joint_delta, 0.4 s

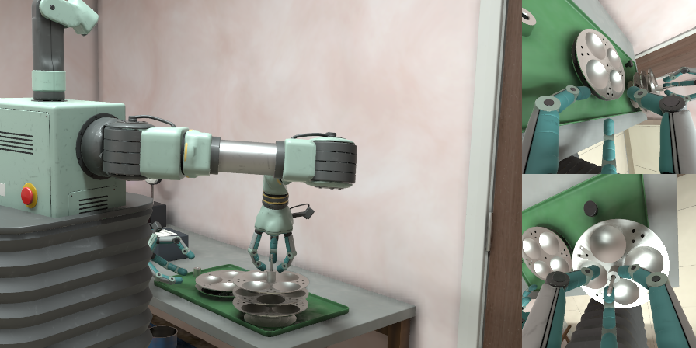R joints 87 57 -100 120 -125 82 8, 454 -245 138, 15 14 -98, -83 -53 -21, 31, tips 0 -23 146, 20 12 147, -21 12 147. L joints 55 47 -100 118 -12 -26 -97, 449 37 71, 50 -76 -42, 23 -35 91, 61, tips 0 39 147, 33 -20 147, -33 -19 147. Torso joints 431. Base. Camera -832 -1182 594, 79 60 -15, 61 -79 2

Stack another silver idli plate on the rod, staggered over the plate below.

R532327480369465540547505t500498500i502501500m498501500 L495478521410468580498499i500500500m500500500 B500500500
